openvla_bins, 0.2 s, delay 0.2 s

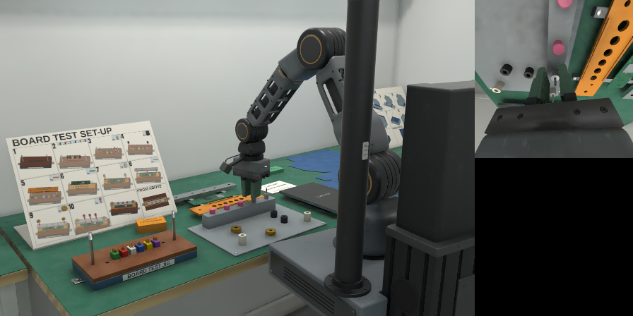R 41 101 1404, 0 97 25, -80 -15 58, 19. Base. Camera 1322, -1 -97 -25

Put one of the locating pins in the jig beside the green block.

128 128 128 128 129 128 51 128 128 128
